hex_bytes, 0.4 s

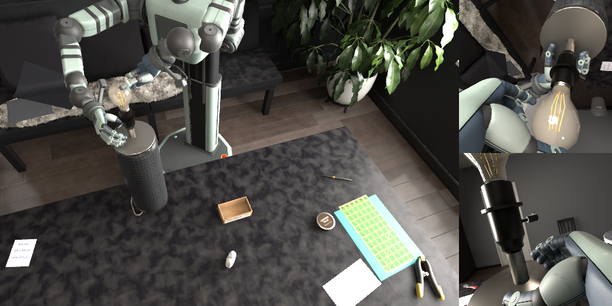R -269 767 625, 93 34 -16, -6 -28 -96, 56, tips 16 7 105, 18 74 106, 3 75 105, -9 77 102. L -242 596 634, -80 25 -54, 20 -75 -64, 46, tips 13 0 105, 12 -80 105, 5 -37 60, -8 -34 54. Camera 1200, 5 81 59, 100 -7 0

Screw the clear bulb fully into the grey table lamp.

8057F47F27FF8008004A18008008008008008008008008008008008007B67BC856344DDD5FC6A780180D7FE800800800800802811800800800
